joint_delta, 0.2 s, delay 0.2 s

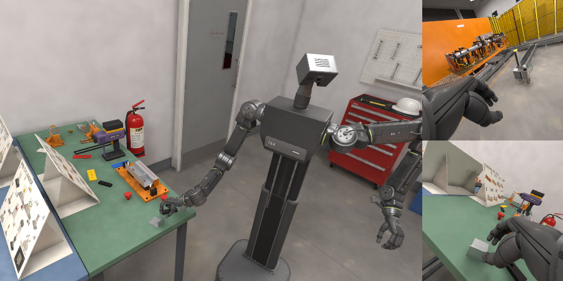R joints 6 14 -8 82 -39 -77 111, 488 -388 66, 35 -22 -91, -2 -97 22, 21, tips 12 23 104, 20 56 105, 5 57 105, -9 34 55, -18 33 50. L joints 50 126 -125 129 108 35 1, 188 481 223, 37 -16 -91, -76 -61 -20, 18, tips 12 -24 105, 17 -55 105, 3 -54 105, -10 -55 102, -23 -56 92. Torso joints 933. Base. Camera 1192 229 1009, -76 -44 -49, -55 83 10

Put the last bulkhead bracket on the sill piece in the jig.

R563469508344459558561501t500500500m500500500r500500500l500500500 L500500499500498500502501t500500500i500500501r500500500l500500500 B500500500
